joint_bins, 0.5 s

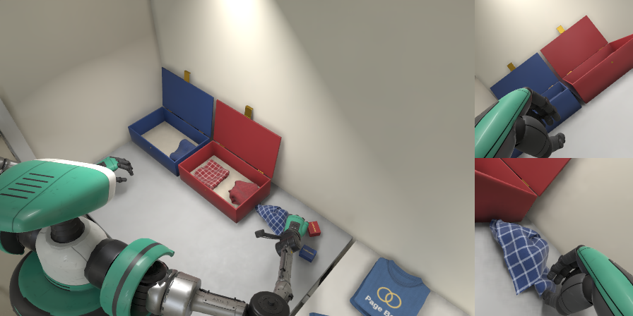R joints 72 81 -92 94 45 -10 43, 562 -424 22, 30 4 -95, 94 12 31, 17, tips 15 31 124, 21 63 125, 4 63 126, -12 63 122, -28 66 110. L joints -3 105 -26 133 -58 -24 143, 449 233 107, 47 -28 -84, -75 37 -54, 20, tips 15 -29 124, 21 -64 126, 4 -65 125, -13 -65 122, -28 -66 109. Torso joints 226. Base. Camera -188 -598 1205, 61 32 -73, 46 -89 -1

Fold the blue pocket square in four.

152 124 108 122 188 117 72 15 128 131 128 128 123 128 128 123 128 128 124 128 128 122 128 128 128 128 128 128 128 128 56 128 128 128 128 128 128 128 128 128 128 128 128 128 128 128 128 128 128 128
